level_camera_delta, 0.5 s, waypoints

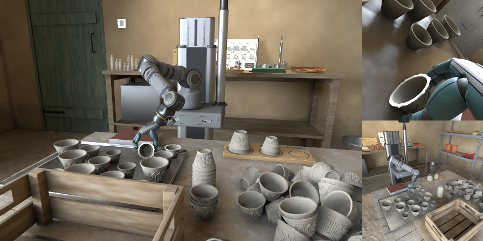R -132 349 909, -1 100 -1, -100 -1 -4, 53, tips 13 6 105, 18 73 105, 3 72 105. Base. Camera 379, 0 25 97, 100 0 0

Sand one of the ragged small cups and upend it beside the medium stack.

R503502503408499495502t500499500i500501500m500502500 B500500500
